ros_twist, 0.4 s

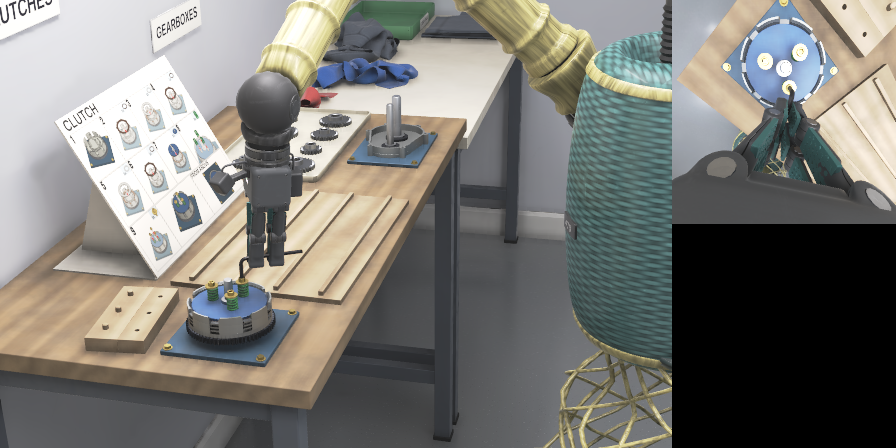R 700 144 118, 7 -4 -100, 15 -99 5, 4. Base. Camera 714 1639 793, -7 -92 -39, -100 9 -3

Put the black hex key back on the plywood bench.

twist: {linear: {x: 0.000, y: 0.010, z: 0.000}, angular: {x: 0.01, y: 0.00, z: -0.25}}
gripper: {position: 0.000}
cmd_vel: {linear: {x: 0.000, y: 0.000}, angular: {z: 0.000}}
